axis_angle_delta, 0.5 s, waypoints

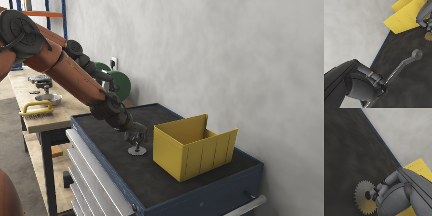R 563 136 21, 11 1 -99, 99 10 11, 0, tips 17 37 67, 14 41 105, 5 37 62, -8 34 56. L 549 379 135, 14 -6 -99, -91 39 -15, 0, tips 14 -32 104, 18 -44 105, 3 -42 105, -11 -40 102. Camera 181 -563 455, 53 78 -34, 84 -54 6

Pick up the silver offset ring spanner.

right position: -0.1 0.1 -0.7; rotation: 0.48 -0.79 0.38 0.1; thumb: 0.0 0.0 0.0; index: 0.1 0.0 0.0; middle: 0.0 0.0 0.0; ring: 0.0 0.0 0.0
left position: 0.0 0.0 0.0; thumb: -0.2 -2.7 -1.3; index: -0.1 2.0 -1.1; middle: 0.1 0.6 -0.3; ring: 0.1 0.3 -0.1
